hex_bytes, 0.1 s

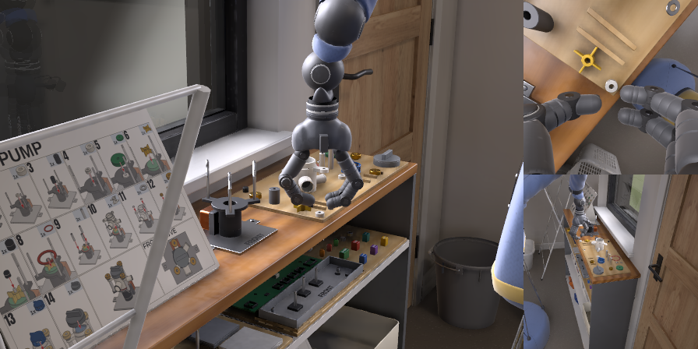R 114 531 1410, 1 100 0, 100 -1 2, 20, tips 0 -22 158, 15 20 159, -15 20 159. Camera 1427, 0 32 95, 100 0 0

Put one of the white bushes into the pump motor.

80E800828800800800D9B800800800800800800800800800
